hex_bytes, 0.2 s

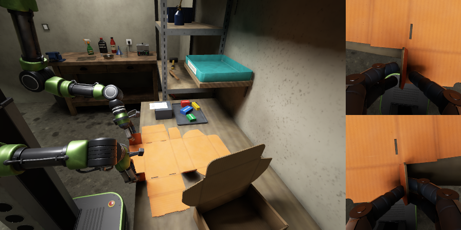R -145 545 394, 27 96 6, 23 0 -97, 0, tips 0 -5 145, 12 10 146, -12 9 146. L -200 543 624, 27 96 6, 23 0 -97, 15, tips 0 16 145, 12 -16 147, -12 -15 146. Base. Camera 599, 1 55 84, 100 -1 0

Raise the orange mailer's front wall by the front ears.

800800800800800800FFF80080080080080080080080080084F8046E6800800800E0F800800800800800800800800800800800800
